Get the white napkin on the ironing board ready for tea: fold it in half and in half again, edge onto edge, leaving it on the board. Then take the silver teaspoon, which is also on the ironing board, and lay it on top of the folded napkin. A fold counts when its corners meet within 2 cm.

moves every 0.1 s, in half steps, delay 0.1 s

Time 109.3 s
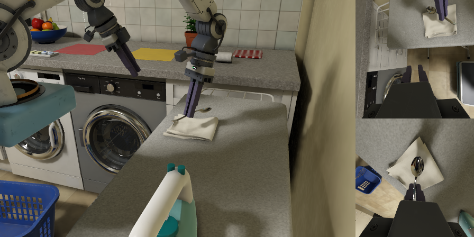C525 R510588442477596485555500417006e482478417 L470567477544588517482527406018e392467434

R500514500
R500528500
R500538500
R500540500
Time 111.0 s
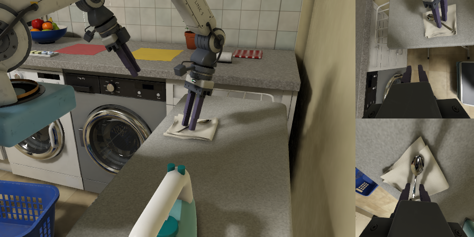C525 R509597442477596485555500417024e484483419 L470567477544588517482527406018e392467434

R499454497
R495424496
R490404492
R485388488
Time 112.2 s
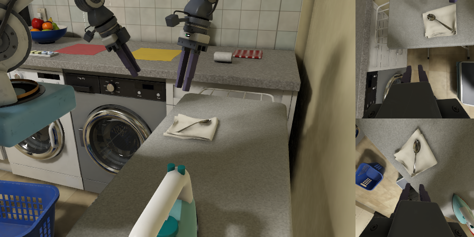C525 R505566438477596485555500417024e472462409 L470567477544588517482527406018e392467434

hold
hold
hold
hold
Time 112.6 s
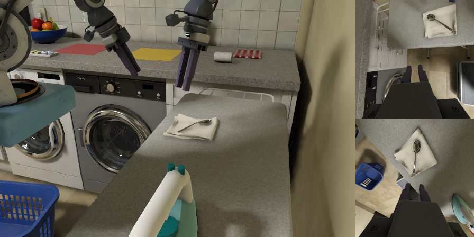C525 R505566438477596485555500417024e472462409 L470567477544588517482527406018e392467434

hold
hold
hold
hold
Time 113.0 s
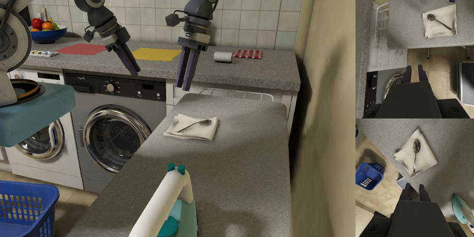C525 R505566438477596485555500417024e472462409 L470567477544588517482527406018e392467434

done
